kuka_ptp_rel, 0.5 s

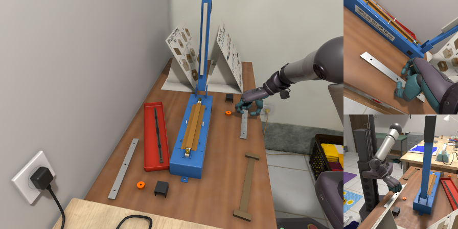R joints 26 35 -63 108 82 69 -112, 297 -397 24, 8 -1 -100, 97 -22 8, 12, tips 18 27 106, 18 66 108, 7 43 74, -10 41 66, -21 39 59. Torso joints 515. Base. Camera 607 360 596, 1 -81 -59, -100 1 -4

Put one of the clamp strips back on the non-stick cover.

PTP_REL {A1 0.05, A2 -0.08, A3 0.09, A4 -0.04, A5 -0.09, A6 -0.06, A7 0.06}
GRIP(12.0)
